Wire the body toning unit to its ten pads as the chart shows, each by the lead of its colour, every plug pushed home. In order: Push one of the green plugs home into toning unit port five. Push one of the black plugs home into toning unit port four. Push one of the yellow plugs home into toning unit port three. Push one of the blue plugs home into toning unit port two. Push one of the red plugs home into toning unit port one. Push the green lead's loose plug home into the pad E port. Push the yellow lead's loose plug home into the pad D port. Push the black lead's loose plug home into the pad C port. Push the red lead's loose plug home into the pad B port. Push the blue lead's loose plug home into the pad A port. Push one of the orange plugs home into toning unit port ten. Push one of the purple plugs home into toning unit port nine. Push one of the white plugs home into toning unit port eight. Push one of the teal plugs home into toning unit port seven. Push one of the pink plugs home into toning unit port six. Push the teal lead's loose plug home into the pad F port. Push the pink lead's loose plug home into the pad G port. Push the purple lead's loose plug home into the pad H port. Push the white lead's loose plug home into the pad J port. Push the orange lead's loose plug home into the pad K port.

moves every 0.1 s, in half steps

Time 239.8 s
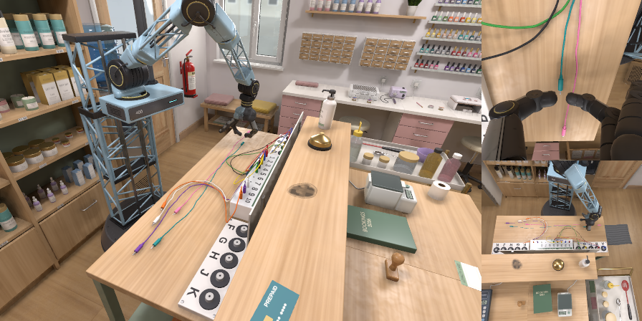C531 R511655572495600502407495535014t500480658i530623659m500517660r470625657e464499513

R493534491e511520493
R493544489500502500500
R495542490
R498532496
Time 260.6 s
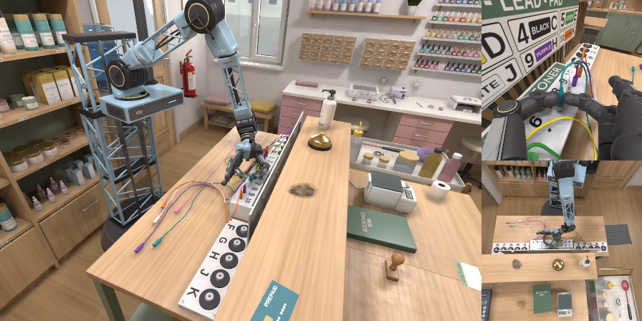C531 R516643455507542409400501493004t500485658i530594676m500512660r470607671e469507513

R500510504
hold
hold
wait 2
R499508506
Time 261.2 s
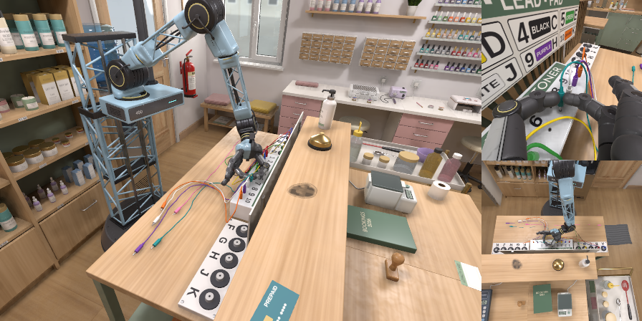C531 R516643455507542410400501493004t500485658i530594676m500512660r470607671e469507513

R499508508
R499508512
R499508512
hold
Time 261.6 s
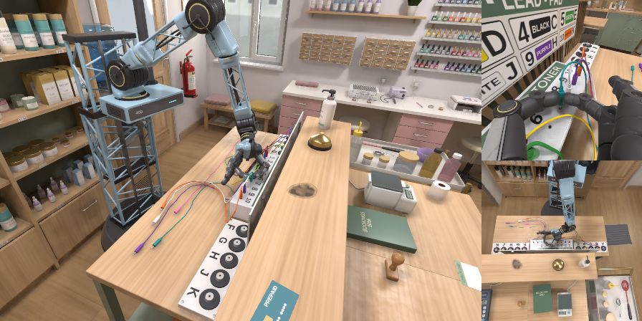C531 R516643456507542409400501493004t500485658i530594676m500512660r470607671e470507513

hold
hold
hold
hold
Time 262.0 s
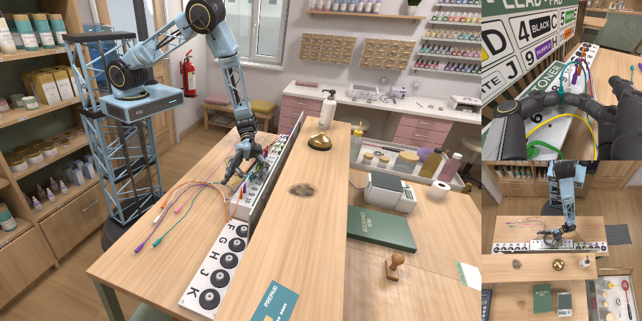C531 R516643457507542409400501493004t500484659i530594676m500511660r470607671e470507513

hold
hold
R500504504
R500502504
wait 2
R500502504
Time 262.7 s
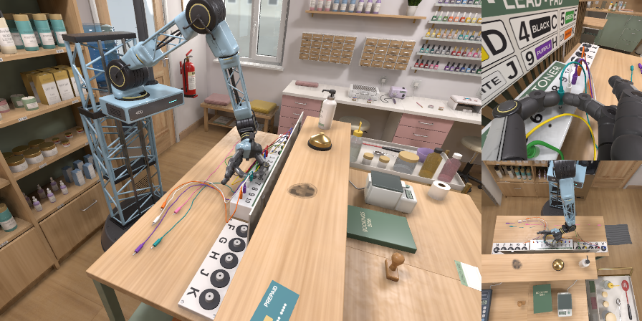C531 R516643457507542409400501493004t500484659i530594676m500511660r470607671e470507514

hold
hold
hold
R500504502
R500506502
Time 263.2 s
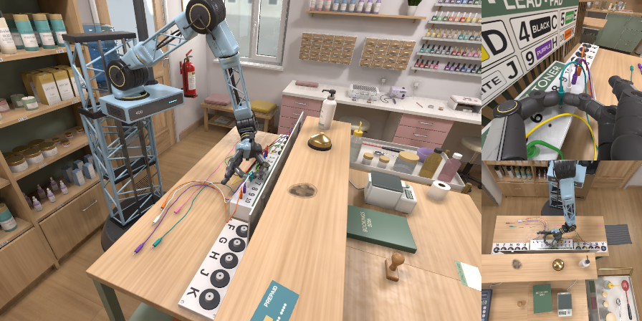C531 R516643457506541409400501493004t500484659i530594676m500511660r470607671e470508514

R500508504
R499508506
R499508508
R501508506
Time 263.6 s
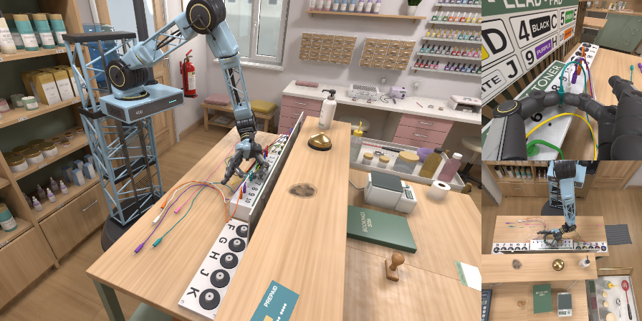C531 R516643457507542409400501493004t500484659i530594676m500511660r470607671e470508514

hold
Rt500510495
hold
hold
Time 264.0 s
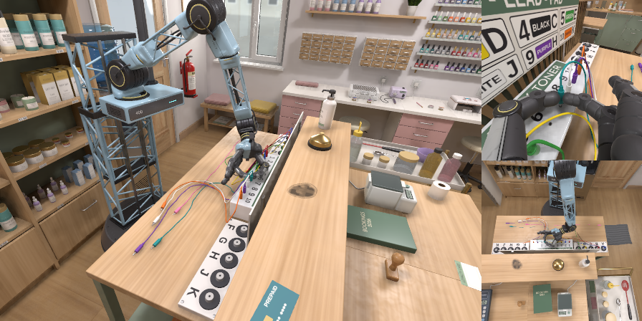C531 R516644457507542409400501493004t500485659i530594676m500512660r470607671e470508514

R499506506
R499506508
R499506510
R499506512
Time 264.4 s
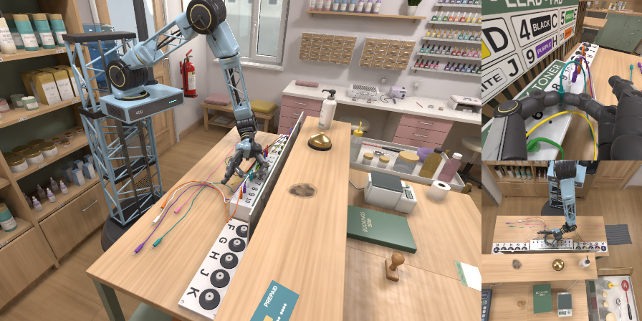C531 R516644458507541409400501493004t500485659i530594676m500512660r470607671e471508514

R499506512
R499506510e504508498
R499506506e504508496
hold
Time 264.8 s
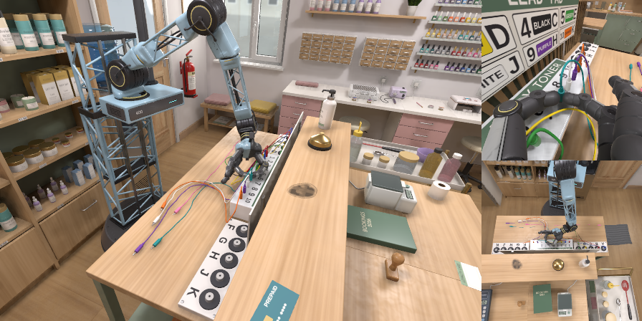C531 R516644459506541409400501493004t500485659i530594676m500512660r470607671e471509514

hold
hold
hold
R500502502
hold
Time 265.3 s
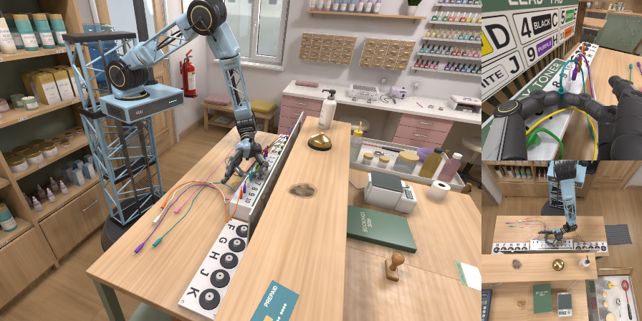C531 R516644459506541409400501493004t500485659i530594676m500512660r470607671e471509514

hold
R498504502
R498506502
R498508502
R500510502
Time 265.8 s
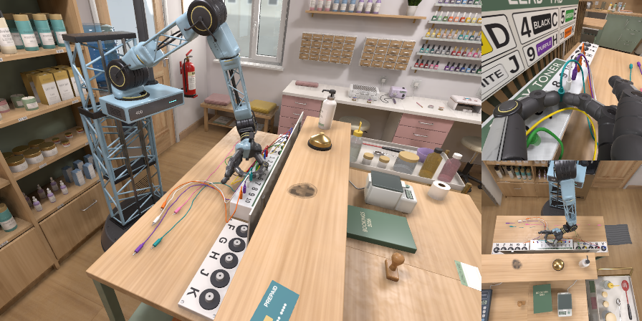C531 R516645460506541409400501493004t500485659i530594676m500512661r470607671e471509514

R500508502
hold
hold
hold
R498506500
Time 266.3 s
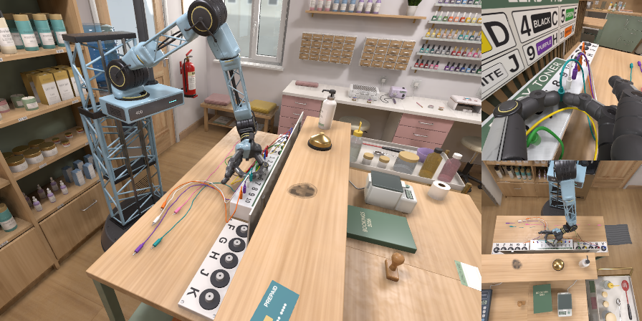C531 R516645460507541409400501493004t500485659i530594676m500512661r470607671e471509514

hold
hold
R500508500t500511493i500501500m500484491r500502499
R500512500t500515490i500502499m500478486
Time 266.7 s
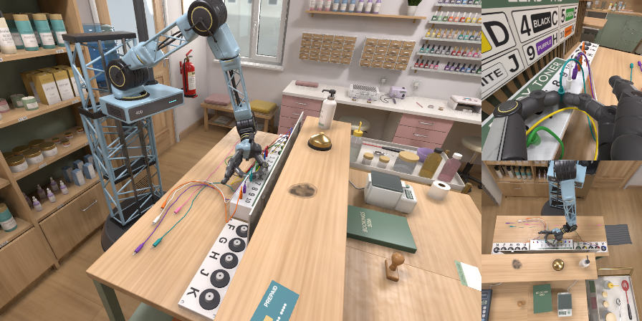C531 R516645459507541409400501493004t500485659i530595676m500512660r470607671e471509514

Ri500501500m500477485
hold
R498506502t500511492i500507496m500484489r500504497
R498502500t500502496i500518489m500496496r500511491
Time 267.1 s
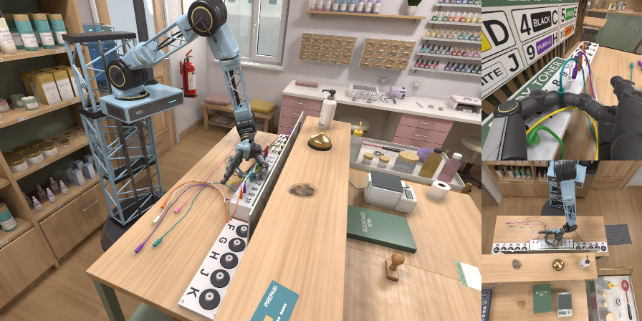C531 R516645460507541409400501493004t500485659i530599674m500512660r470610669e472509514

R500498498500500502500t500496499i500522487m500505499r500511491
R499494494t500495499i500520487m500507500r500511491
R499488490502500500500t500494500i500513490m500508501r500509493
R499488486504500500500m500504501
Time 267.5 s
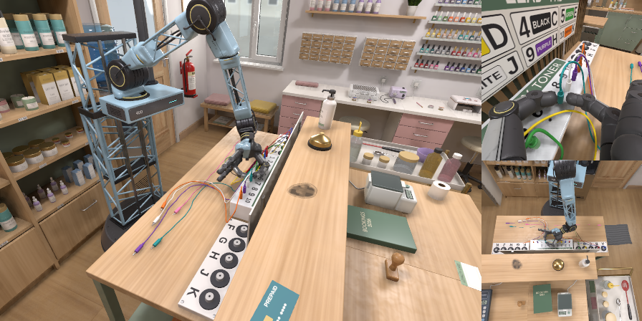C531 R516644459507542410400501493014t500480658i530622660m500517660r470622659e470508514

R501490488m500501500
R501494494502500502500t500500499i500503497
R502498498t500501500
hold
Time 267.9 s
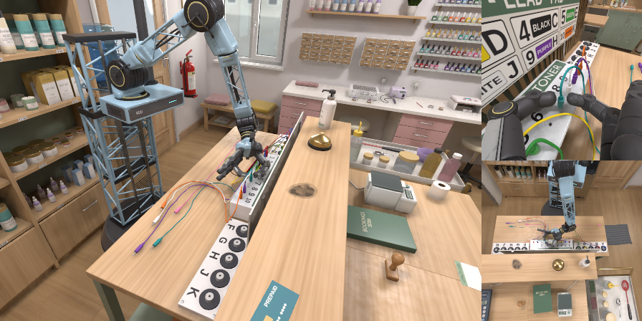C531 R516643457506544411400500493016t500479657i530622659m500519660r470625657e469506513

hold
Rt500503500i500502498m500497500
Rt500505500m500495500
Rm500495500
Rt500504500i500503497m500495500
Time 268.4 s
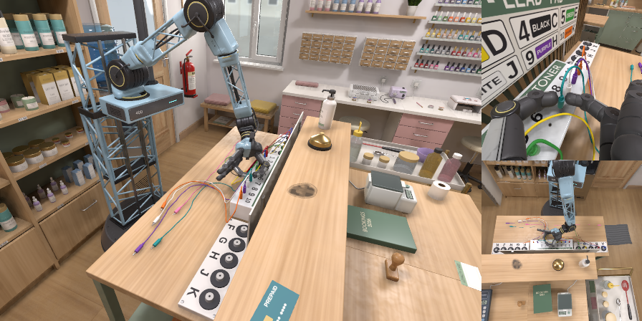C531 R516643457506544411400500493009t500482658i530621660m500515660r470625657e469506513

Rt500501499m500496498r500499501
Rt500507496i500500499m500488493r500496503
Rt500512493i500497503m500480488r500493506
Rt500514492i500494505m500478486r500493506
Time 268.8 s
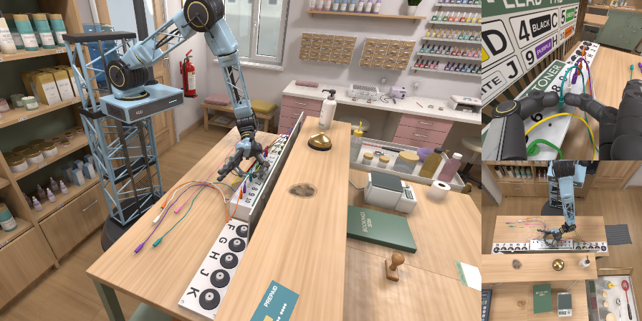C531 R516643457506544411400500493006t500484657i530618663m500513659r470621660e469506513

R498502500i500494505m500479487r500492506
R498506500i500493505m500479487r500492506
R498510500i500494504r500492506
R500514500i500495503r500492505
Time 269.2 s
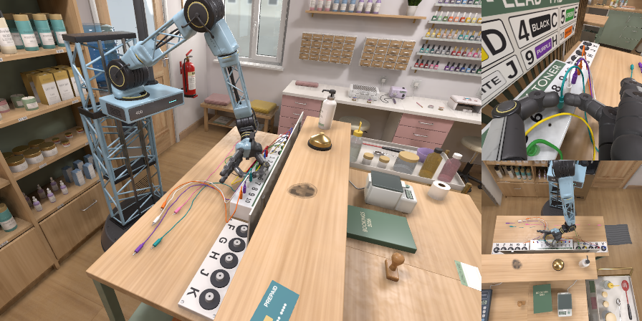C531 R516643457506544410400500493005t500484657i530610669m500513659r470612667e469506513

R500518500i500495503r500492505
R498520500i500494503
R498520500i500494503r500494503
R498518500i500494503r500495503
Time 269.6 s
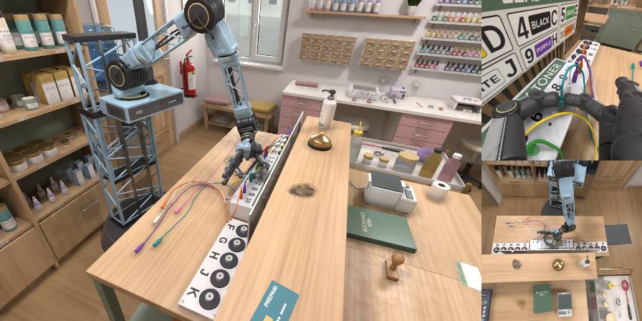C531 R516644457507545411400501493005t500485656i530603672m500513659r470604672e469507513

R498516500i500494503r500495503
Ri500494503r500496502
hold
hold
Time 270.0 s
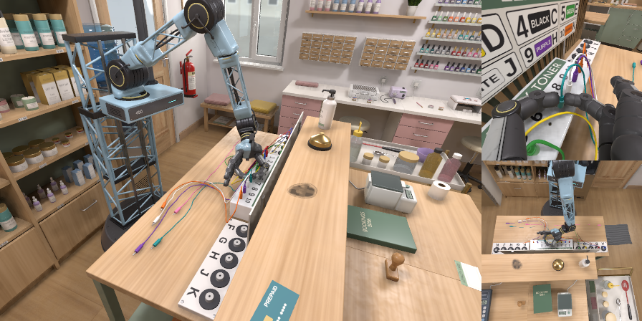C531 R516644457507545411400501493005t500485656i530597675m500513659r470598675e469507512

R498506502t500511494i500501499m500481489r500503498
R498498502t500505498i500513493m500490495r500513492
R498498500t500497500i500520488m500502499r500522486
Rt500495501i500520487m500506501r500523484
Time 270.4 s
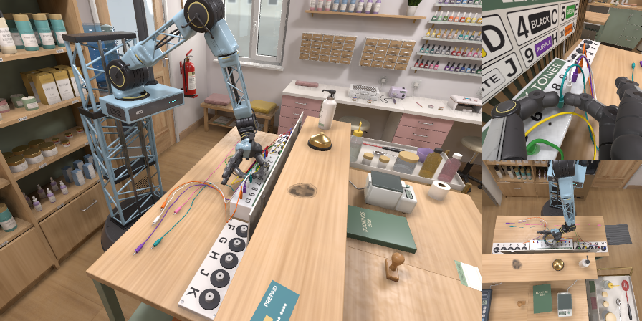C531 R516644457507545411400500493007t500483657i530607670m500513660r470610668e469506513

Rt500495501i500516489m500506501
R500500500i500511491m500505501
Rm500502500
hold
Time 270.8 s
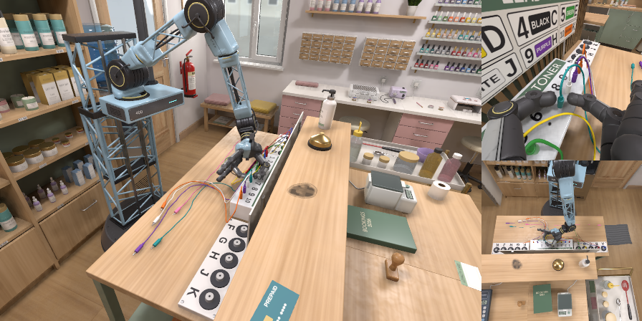C531 R516644457506545411400500493017t500479658i530624658m500519660r470624657e469506513

R500500502m500499500
R499492508e498498498
R499484514
R498474524
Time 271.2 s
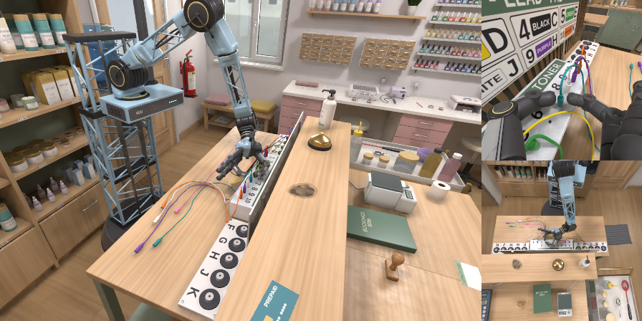C531 R516642458506544411400500493017t500478658i530624657m500519660r470624657e468505513

R499464536502502500500t500501500
R500448562508504501500
R500436586516508500500
R502438608522512500500e457434534
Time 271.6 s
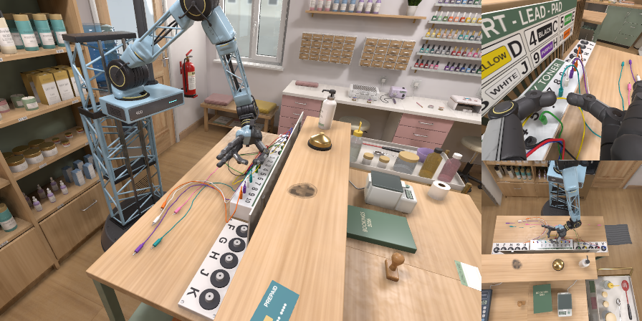C531 R515633471504549413400500495016t500479658i530625657m500518660r470624657e463495519

R505452620528514499500t500502500m500499500e460446528
R508470626530514499500t500502499i500499501m500497499r500499500e470460523
R508482630532514499500t500501500i500501500m500499500r500500499
R506494632532514499500r500501499
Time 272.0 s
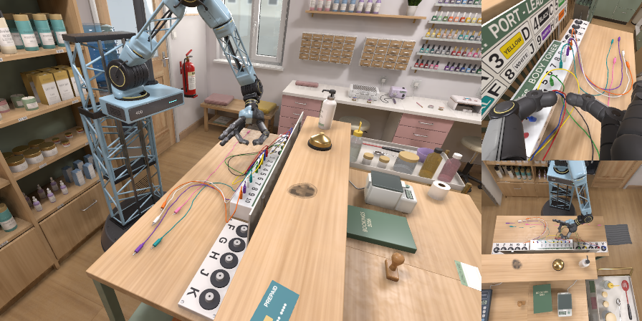C531 R516626493499563423400502503013t500480658i530624657m500517660r470623658e457486525

R508502632532514497500
R509506634534514497500i500499501
R507508634534514495500e500500504
R506508632532514495500
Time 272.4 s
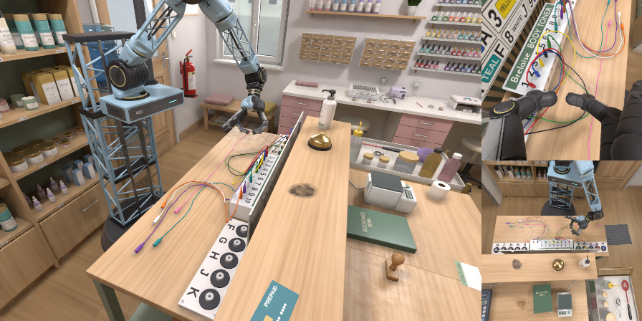C531 R517627525493580441401503515013t500480658i530624657m500517660r470625656e456484528

R506510630532514497500
R508510632534514497500
R508510632534514495500
R508508630534514495500
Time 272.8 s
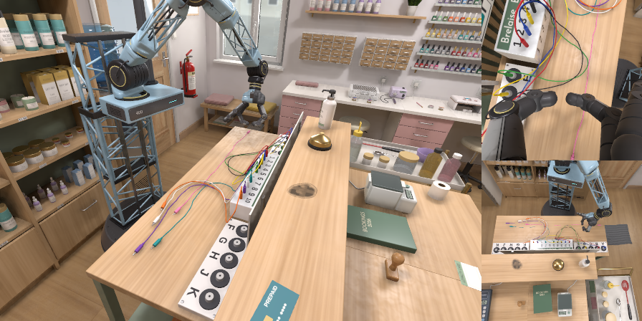C531 R519629552491591460403502525013t500480658i530625657m500517660r470625657e458485530

R506510632534514495500
R506514630532514495500e522522496
R506520630532512495500e528528497
R507534622530512495500
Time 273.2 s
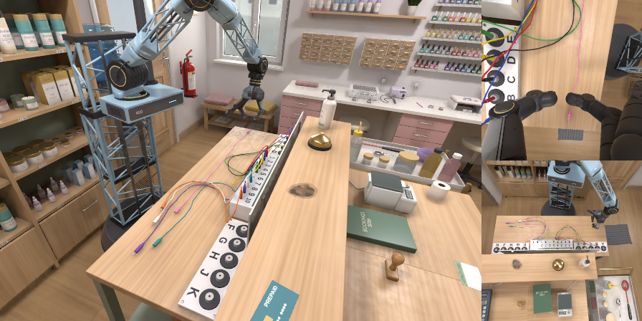C531 R520632579492598481406499534013t500480658i530625657m500517660r470625657e462489531

R505548614526510496500
R505560600522510496500
R504568586518508496500
R502570568514506497500
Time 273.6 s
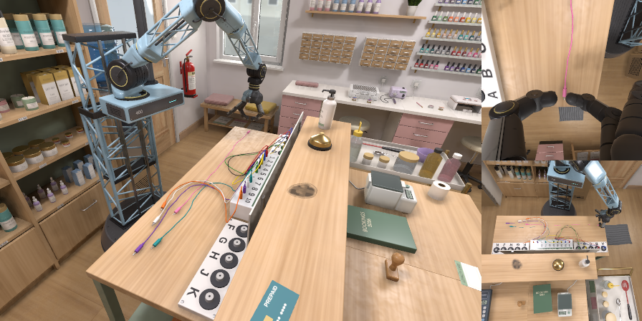C531 R521643601493600496409496540013t500480658i530625657m500517660r470625657e471498536

R501566554510504497500
R502554538
R500542526504502498500
R501522512504502498500
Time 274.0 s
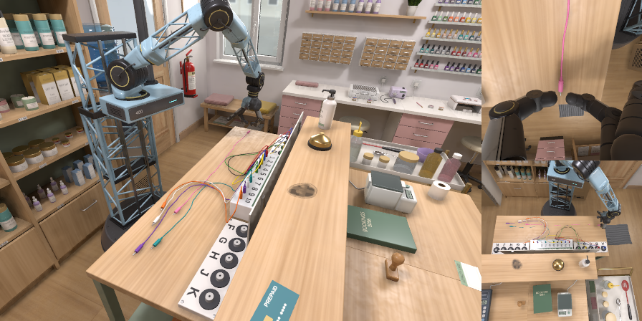C531 R521655610494600500409495542013t500480658i530625657m500517660r470625657e478506541

hold
R500500498
hold
hold
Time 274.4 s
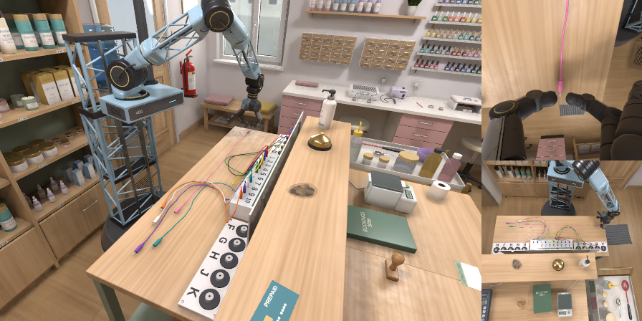C531 R521656610495600502410495542013t500480658i530625657m500517660r470625657e478506541

hold
R495514494
R493532491
R493540491
